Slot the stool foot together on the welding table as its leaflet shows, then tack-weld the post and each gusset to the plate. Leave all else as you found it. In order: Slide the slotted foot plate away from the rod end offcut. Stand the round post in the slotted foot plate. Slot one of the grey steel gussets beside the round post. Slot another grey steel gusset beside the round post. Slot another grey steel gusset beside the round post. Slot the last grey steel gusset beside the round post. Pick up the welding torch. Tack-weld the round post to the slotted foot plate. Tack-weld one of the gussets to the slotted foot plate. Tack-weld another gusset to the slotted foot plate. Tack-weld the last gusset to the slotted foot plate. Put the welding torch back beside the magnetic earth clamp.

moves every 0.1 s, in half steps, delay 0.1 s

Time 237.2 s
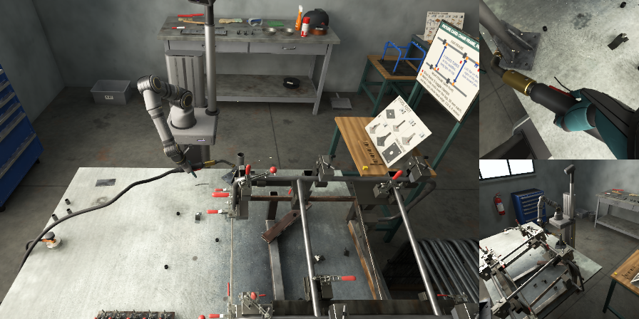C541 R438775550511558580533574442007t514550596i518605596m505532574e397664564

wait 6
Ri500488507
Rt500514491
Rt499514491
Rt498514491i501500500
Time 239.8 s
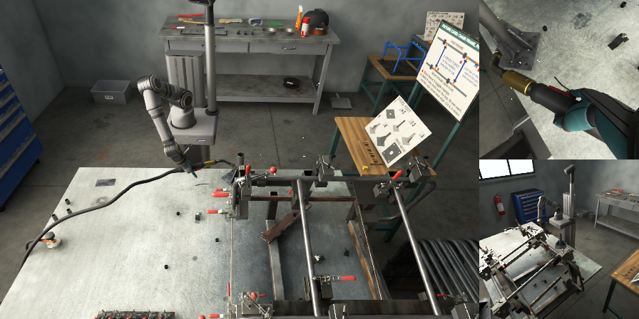C541 R438775550511558581533574442009t515549596i522608594m505532574e397664564

Rt500514491i498506495
hold
hold
hold
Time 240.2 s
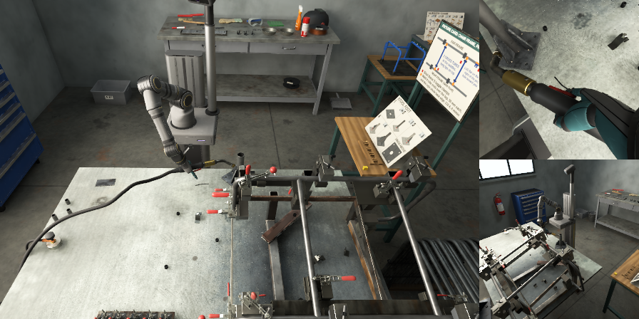C541 R438775550511558581533574442011t514549596i521614589m505532574e397664564

hold
hold
hold
hold
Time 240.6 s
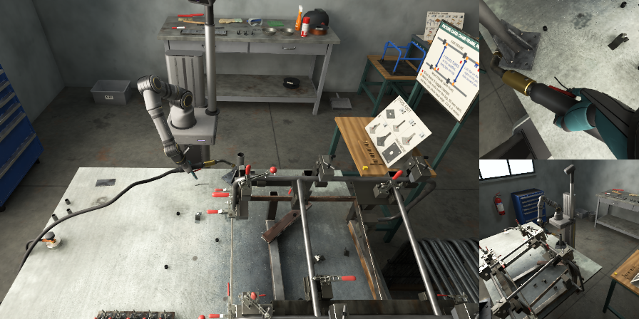C541 R438775550511558581533574442012t514549596i521614588m505532574e397664564

R501492504499508498500
R497484510499508491500
R490476518
R484470526
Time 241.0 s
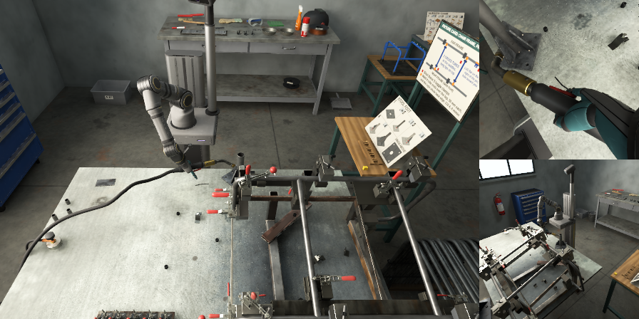C541 R438774551512557581534574442012t514549596i521614588m505532574e396664565

R477470533
R474472538498508499500
R474476542
R476480543
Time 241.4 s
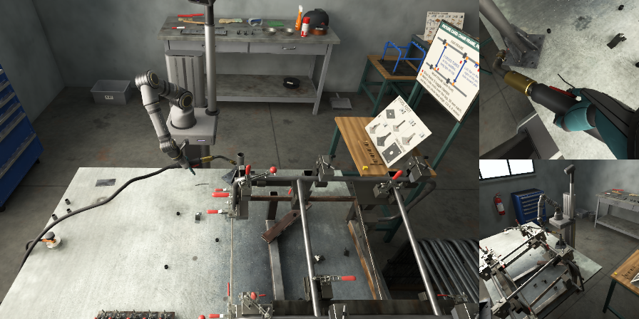C541 R434770555513557581536573442012t514549596i521615588m505532574e393661570

R481484536
R485488527
hold
R499494510
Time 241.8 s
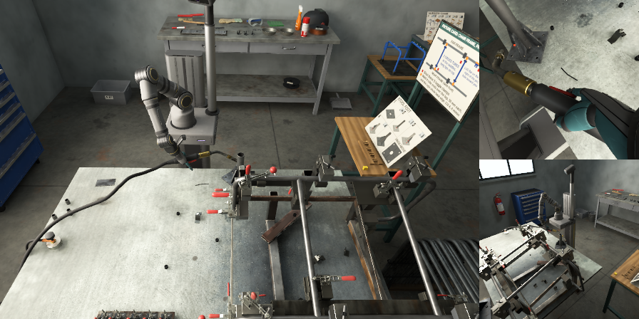C541 R430768561514556581536574443012t514549596i521614588m505532574e392657575

R502494507
hold
hold
hold
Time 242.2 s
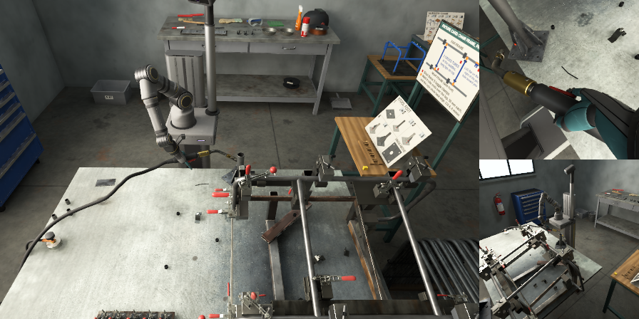C541 R430768561513556582536574443012t514549596i521614588m505532574e392657576

hold
R505496504
R508496502 B499499500
R510496501 B499497500
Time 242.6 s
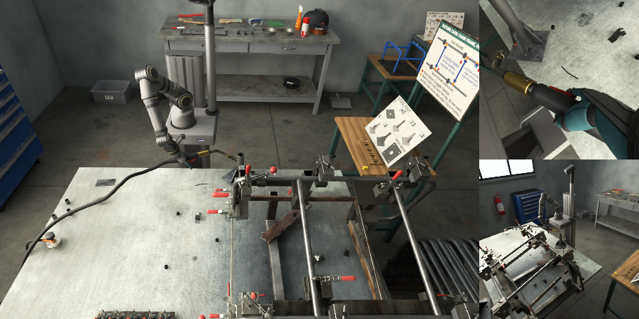C541 R430767561513556582536574443012t514549596i521614588m505532574e392657576

R512496502 B499496500
R515496500 B498495500
R519498500 B498494500
R521496498 B498493500
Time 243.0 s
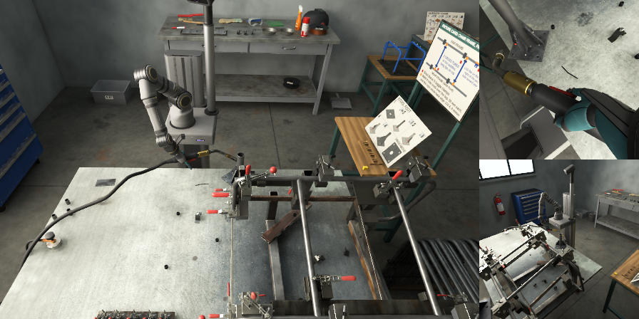C541 R430767561513556582536574443012t514549596i521614588m505532574e391657576

R522496496 B497492500
R526496496 B497491500
R529496494 B496490500
R531496493 B496489500
